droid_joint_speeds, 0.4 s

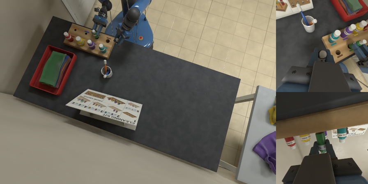R joints -41 -25 101 -90 -55 -78, 427 -153 88, 96 -24 -14, 24 97 0, 27. L joints -14 -2 117 19 -81 -28, 500 32 150, 45 -46 -76, -71 -71 0, 27. Torso joints 715. Base. Camera 1008 255 1188, -17 -3 -98, -15 99 0

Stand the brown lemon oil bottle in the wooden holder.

[-0.01, 0.02, -0.09, -0.05, -0.01, 0.08, 0.99, 0.00, 0.00, 0.00, 0.00, 0.00, 0.00, 1.00, 0.000, 0.000, 0.000, 0.000]
